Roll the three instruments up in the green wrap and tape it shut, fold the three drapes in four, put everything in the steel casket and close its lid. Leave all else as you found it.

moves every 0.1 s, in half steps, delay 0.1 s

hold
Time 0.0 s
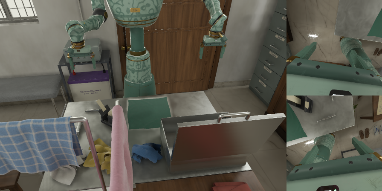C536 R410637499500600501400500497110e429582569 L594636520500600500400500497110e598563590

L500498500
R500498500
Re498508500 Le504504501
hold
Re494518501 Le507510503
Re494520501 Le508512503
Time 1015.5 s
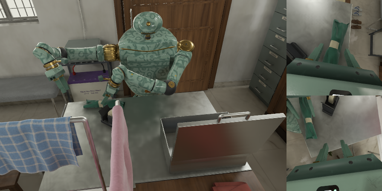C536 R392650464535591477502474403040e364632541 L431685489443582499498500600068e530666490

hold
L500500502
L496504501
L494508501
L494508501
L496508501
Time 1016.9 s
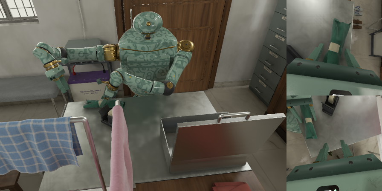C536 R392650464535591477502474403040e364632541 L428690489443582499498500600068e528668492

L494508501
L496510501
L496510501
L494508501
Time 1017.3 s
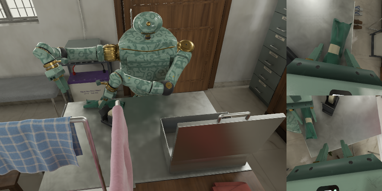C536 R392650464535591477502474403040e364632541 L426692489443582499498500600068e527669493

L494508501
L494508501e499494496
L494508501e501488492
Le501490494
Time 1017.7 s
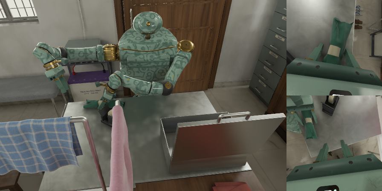C536 R392650464535591477502474403040e364632541 L425694489443582499498500600068e526669493

L500500500
L500500500
hold
L500500500500500500494
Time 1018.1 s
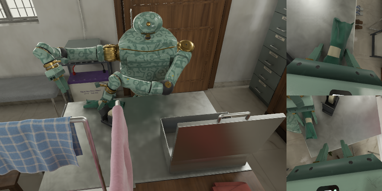C536 R392650464535591477502474403040e364632541 L424695489443582499498500600068e526667492

hold
L500500502500500500495
hold
L500498502500500500494
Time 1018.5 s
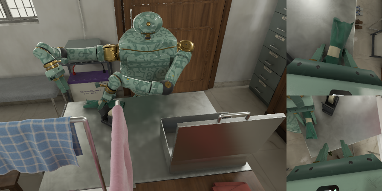C536 R392650464535591477502474403040e364632541 L424695489443582499498500600057e526667492

hold
L500498500500500500496
hold
hold
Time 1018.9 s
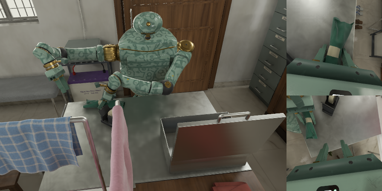C536 R392650464535591477502474403040e364632541 L424695489443582499498500600047e526667492

hold
hold
hold
hold
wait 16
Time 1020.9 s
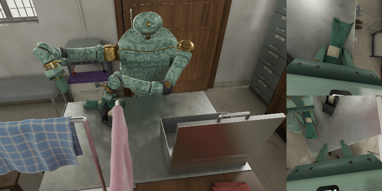C536 R392650464535591477502474403040e364632541 L424695489443582499498500600047e526667492

hold
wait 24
L500500502500500500494
hold
L500500500500500500494
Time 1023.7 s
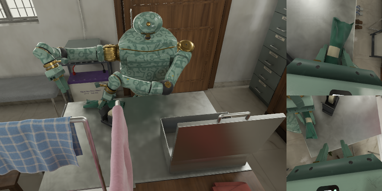C536 R392650464535591477502474403040e364632541 L424695489443582499498500600041e526667492

hold
L500498500500498502497
hold
L500500502500500500500
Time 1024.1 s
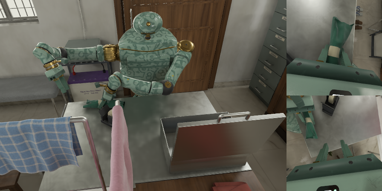C536 R392650464535591477502474403040e364632541 L424695489442582499497499600034e526667492

L500500502498500500494
hold
L502498500500500500494
hold
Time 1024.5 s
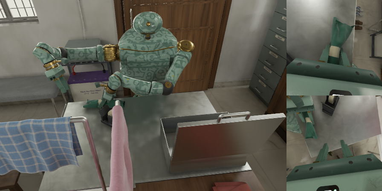C536 R392650464535591477502474403040e364632541 L424695489442582498497500600027e526668492

L500500500500500498494
hold
hold
hold
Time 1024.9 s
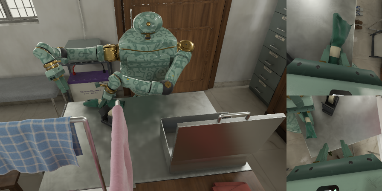C536 R392650464535591477502474403040e364632541 L424695489443582499497500600025e526667492

L502500500500500500494
hold
L500500500
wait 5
L504490499
L506482501
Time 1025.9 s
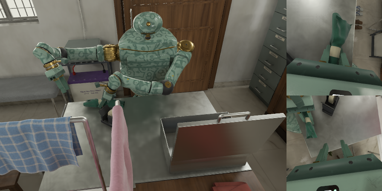C536 R392650464535591477502474403040e364632541 L424695489443582499497500600025e526667492

L506476501
L508474501
L508474501
L508474503
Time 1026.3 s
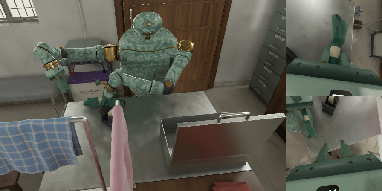C536 R392650464535591477502474403040e364632541 L426691489443582498497500600025e527665491

L508474501
L508476499
L504486501
L502494502
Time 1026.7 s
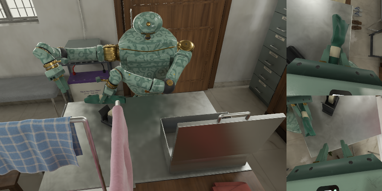C536 R392650464535591477502474403040e364632541 L427686489443582499497500600025e528663489

L500496502498502500500
hold
hold
hold
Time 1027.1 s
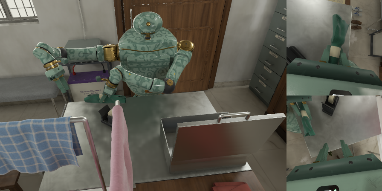C536 R392650464535591477502474403040e364632541 L427685489443582498498500600025e528662489

L518482501
L536468501
L543460502
L543460502502500500500
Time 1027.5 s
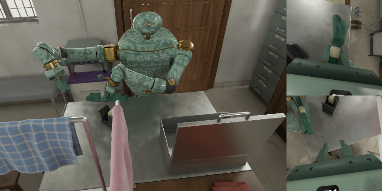C536 R392650464535591477502474403040e364632541 L431682489443582498498501600025e531661487

L541460502
L541462502
L543460502500500500500
L544462500
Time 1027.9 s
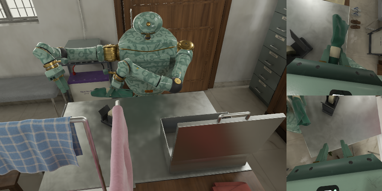C536 R392650464535591477502474403040e364632541 L440674489443582498498500600025e538657483

L549466493
L557472488500498500500
L561476487e551494489
L560478485
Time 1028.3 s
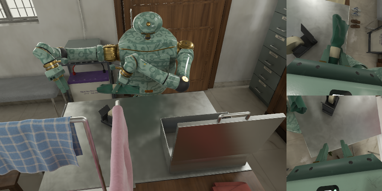C536 R392650464535591477502474403040e364632541 L451667488442582498497501600025e547653480

L560478485
L560476485
L560476485
L560476483500498500500
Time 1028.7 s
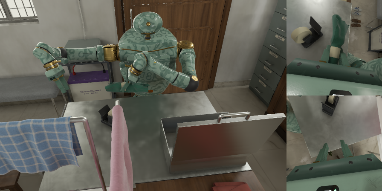C536 R392650464535591477502474403040e364632541 L464663484442582497496501600025e559652478

L560478483
L560478483498500498500e551494505
L559484475498500498500
L557492463498498500500
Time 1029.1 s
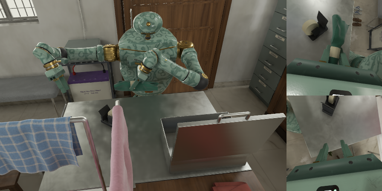C536 R392650464535591477502474403040e364632541 L475659481442581496496501600025e571649478

L558496457498498500500
L558498457496498499500
L557496459
L557496459496498499500
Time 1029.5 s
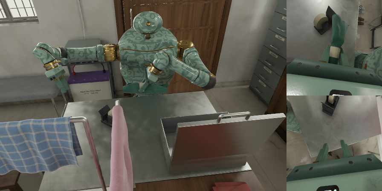C536 R392650464535591477503474403040e364632541 L490657472442581494495504600025e582651481

L557496459e538510515
L557496459498498500500
L557496459496498501500
L557496459
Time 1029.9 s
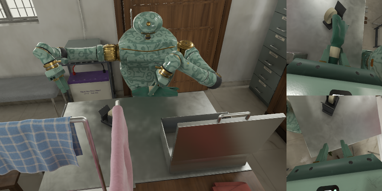C536 R392650464535591477502474403040e364632541 L500657464443581492494506600025e591652484

L557496459496500499500
L556496457496498499500
L557496459
L556496457496498499500
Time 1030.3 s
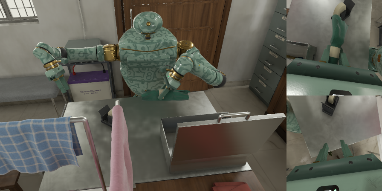C536 R392650464535591477502474403040e364632541 L514657453443581489493509599025e598653487

L548496457e511506506
L542498454496498501500
L537500450496498499500
L537498450494500499500
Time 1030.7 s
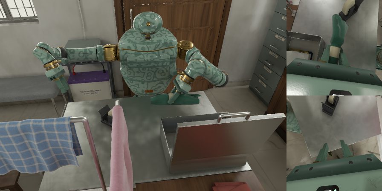C536 R392650464535591477502474403040e364632541 L525656443443581487492511599025e601653489

L538498452
L539500452496498499500
L537498450494498499500
L538498452
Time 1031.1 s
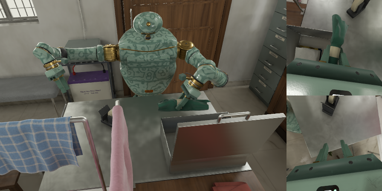C536 R392650464535591477502474403040e364632541 L533657433443581485492513599025e601653489

L539498452496498501500
L539498450494498501500
L537498450494498499500
L538498452496498499500
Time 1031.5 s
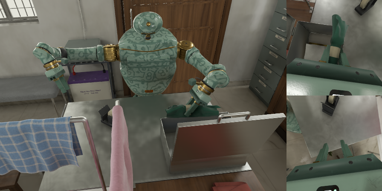C536 R392650464535591477502474403040e364632541 L542657421443580481491517598025e599651487

L538496452494498499500
L536498454
L522498473
hold
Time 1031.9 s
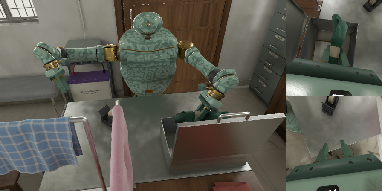C536 R392650464535591477502474403040e364632541 L550658410444580479491520598025e595647484

hold
L500496502
hold
hold
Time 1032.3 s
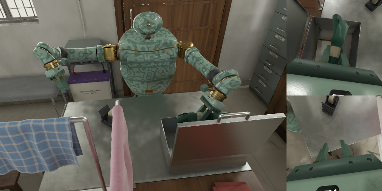C536 R392650464535591477502474403040e364632541 L551658409444580478491520597025e594647484

L500496502
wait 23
L502504486
L504510469498500500500
L501512464
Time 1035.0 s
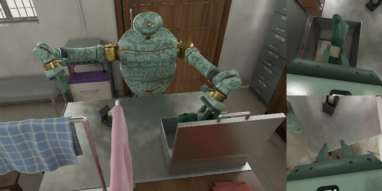C536 R392650464535591477502474403040e364632541 L551658408444580478491520598025e593646483

L501516467498498498500
L503526479
L503536490
L501542496
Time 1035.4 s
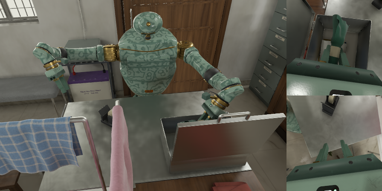C536 R392650464535591477502474403040e364632541 L551663401445580478490521597025e587644481

L500542498
L500544498
L501540496
L502522498
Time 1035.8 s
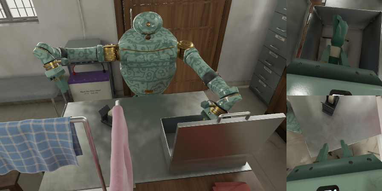C536 R392650464535591477502474403040e364632541 L552673400445580477490521597025e587649482

L500506502
hold
hold
hold
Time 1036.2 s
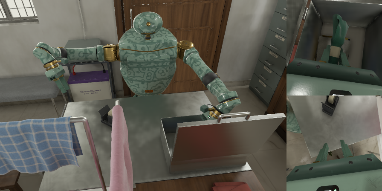C536 R392650464535591477502474403040e364632541 L552676399445580477490521597025e587651482

hold
L500498502
L500502500
L500506500
L500508502
L500508502
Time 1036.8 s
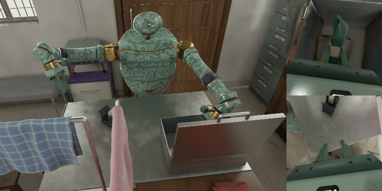C536 R392650464535591477502474403040e364632541 L552677399445580477490521597025e587651482

L500508502
L500508502
L500508502
L500508502
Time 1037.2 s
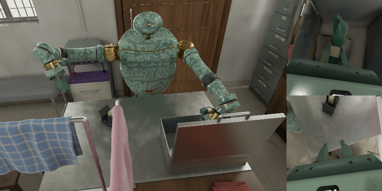C536 R392650464535591477502474403040e364632541 L552680399445580477490521597025e587653482

L500508502
L500506502
L500506502
L500508500
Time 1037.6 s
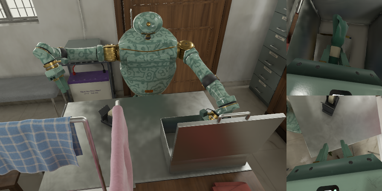C536 R392650464535591477502474403040e364632541 L552682399445580477490521597025e587654483

L500508500500502500500
L500508502
L500508502
L502508502
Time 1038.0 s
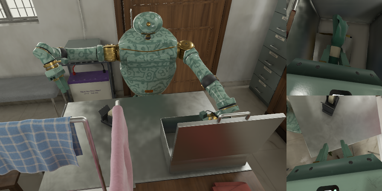C536 R392650464535591477502474403040e364632541 L551684399444580478491521597025e586655483

L500508502
L500508502
L500508502
L500508502
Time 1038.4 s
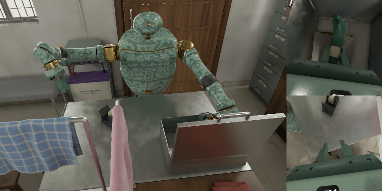C536 R392650464535591477502474403040e364632541 L552687399444580478491521597025e586656483

L500508500
L500508500
L500508502
L500506502
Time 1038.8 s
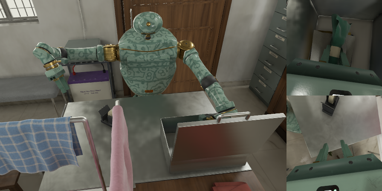C536 R392650464535591477502474403040e364632541 L552689399444580478491521597025e586657483

hold
L500500502
hold
hold
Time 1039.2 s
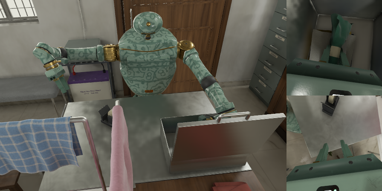C536 R392650464535591477502474403040e364632541 L552690399444580478491521597025e586657483

hold
L500500500
hold
L500502502
hold
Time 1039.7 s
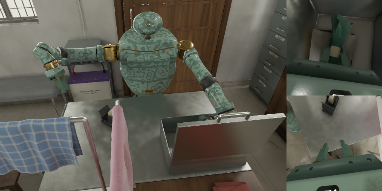C536 R392650464535591477502474403040e364632541 L552691399444580478491521597025e586657483

hold
hold
hold
hold
L500500502500500500510
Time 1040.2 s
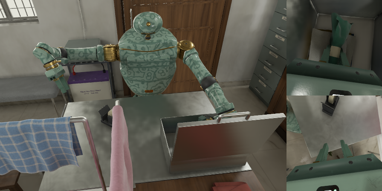C536 R392650464535591477502474403040e364632541 L552691400444580478491521597025e586658483

L498500502500500500509
L500500502500498500512
L500498502
L500498502502500500508
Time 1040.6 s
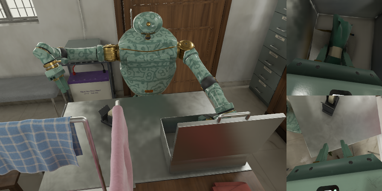C536 R392650464535591477502474403040e364632541 L552691400445580477490521597042e586658484

L500498502
L500496502500500500507
hold
L502494502500500500503
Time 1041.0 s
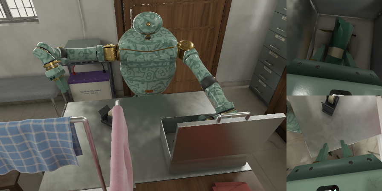C536 R392650464535591477502474403040e364632541 L552690400445580478490520597055e586658483

L503480506
L505464507
L507456509
L507456509500500500504
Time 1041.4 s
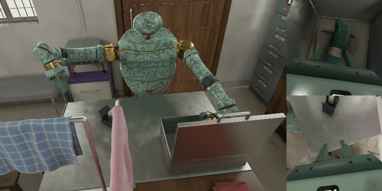C536 R392650464535591477502474403040e364632541 L552685401445580478490520597058e588657484

L505456509
L505460507
L503476506
hold
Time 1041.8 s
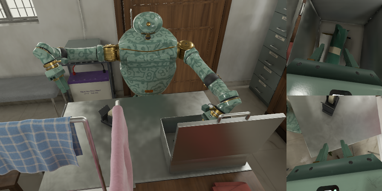C536 R392650464535591477502474403040e364632541 L554677402445580478490520597062e590654484

hold
L500498500
hold
hold
L503464506495498491497
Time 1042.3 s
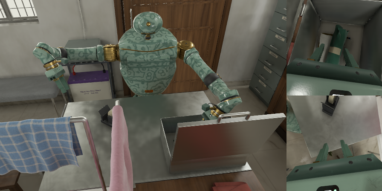C536 R392650464535591477502474403040e364632541 L554677402445580478490520597062e590653483

L508428511491496481494
L510414515491494477500
L508416513491494477497
L508418511491494477500
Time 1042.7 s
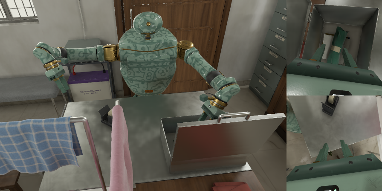C536 R392650464535591477502474403040e364632541 L555664404455585472490526596056e593648484

L508416511491494477497
L510414511491494479500
L510420511491494479500
L505452507496496486500
